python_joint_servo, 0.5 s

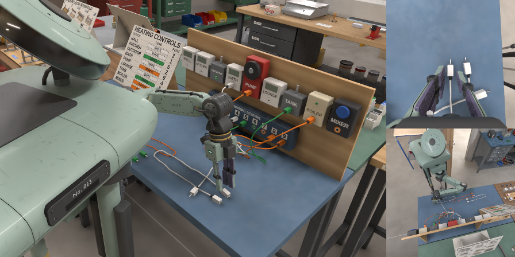R joints -32 94 68 129 -111 -90 15, 492 -240 891, -10 -23 -97, -90 43 0, 26. Torso joints 572. Base. Camera -258 -466 1558, 78 35 -52, 44 -90 5
arm.servo_j([-0.557, 1.642, 1.181, 2.256, -1.942, -1.578, 0.259])
arm.gripper.move(0.026)
torso.move(0.572)
base.move(0.000, 0.000, 0.000)

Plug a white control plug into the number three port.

arm.servo_j([-0.567, 1.610, 1.220, 2.274, -1.902, -1.560, 0.266])
